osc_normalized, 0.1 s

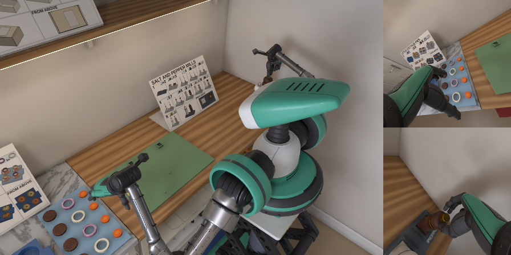R 447 -684 186, -2 0 -100, 35 -94 0, 34, tips 15 23 124, 24 71 125, 6 71 125, -10 40 66, -21 39 58. L 341 480 239, 0 0 -100, -96 -26 0, 96, tips 15 12 123, 21 -106 124, 4 -106 125, -13 -107 122, -28 -104 102. Base. Camera -231 702 1037, 52 -55 -65, -73 -69 0

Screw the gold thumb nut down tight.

[-0.003, 0.003, -0.002, -0.002, 0.004, 0.283, 0.30, 0.000, 0.000, 0.000, 0.000, 0.000, 0.000, 0.000, 0.000, 0.000, 0.000, 0.000, 0.000, 0.000, -0.001, 0.006, 0.000, 0.000, 0.000, 0.000, 0.000, 0.000, -1.00, 0.000, 0.000, 0.000, 0.000, 0.000, 0.000, 0.000, 0.000, 0.000, 0.000, 0.000, 0.000, 0.000, 0.000, 0.000, 0.000, 0.000, 0.000]
